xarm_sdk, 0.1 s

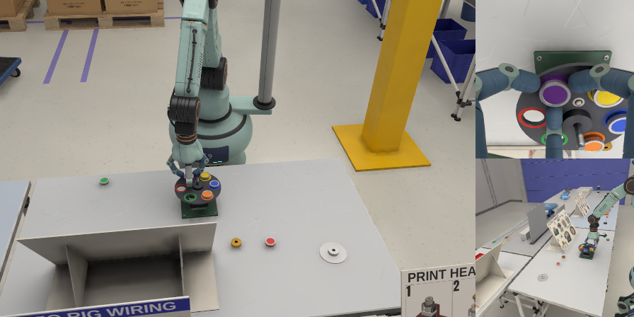R 369 -51 74, 0 0 -100, 39 92 0, 31, tips 0 -24 131, 21 11 131, -21 11 131. Base. Camera 1454 64 990, -79 2 -61, 1 100 2
arm.set_servo_cartesian([369.1, -51.3, 73.9, -179.9, 0.0, 157.1])
arm.set_gripper_position(187)
arm.move_thumb(0.0, -24.0, 131.3)
arm.move_index(20.6, 11.2, 131.1)
arm.move_middle(-20.8, 11.0, 131.0)
base.move(0.0, 0.0, 0.0)

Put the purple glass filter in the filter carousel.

arm.set_gripper_position(213)
arm.move_thumb(0.0, -25.2, 131.9)
arm.move_index(22.3, 12.5, 131.4)
arm.move_middle(-22.5, 11.8, 131.7)
base.move(-0.2, 0.1, 0.0)
